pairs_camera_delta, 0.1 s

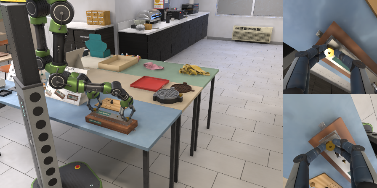R -93 157 1672, 1 92 40, -87 21 -45, 17, tips 0 -19 144, 12 15 146, -12 16 146. L -336 106 1802, 1 91 41, 99 -5 9, 17, tips 0 18 145, 12 -16 146, -12 -16 146. Base. Camera 902, -2 -92 -40

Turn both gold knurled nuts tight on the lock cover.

R: position x=+0 y=+0 z=-1 rotation rx=-0.7 ry=-13.7 rz=-6.2 grip=+5 thumb thumb_x=+0 thumb_y=-3 thumb_z=+0 index index_x=+0 index_y=+2 index_z=+0 middle middle_x=+0 middle_y=+3 middle_z=+0 | L: position x=+0 y=+0 z=-1 rotation rx=-0.5 ry=-13.5 rz=-6.6 grip=+4 thumb thumb_x=+0 thumb_y=+3 thumb_z=+0 index index_x=+0 index_y=-3 index_z=+0 middle middle_x=+0 middle_y=-3 middle_z=+0 | base forward=+0 left=+0 turn_left=+0.0
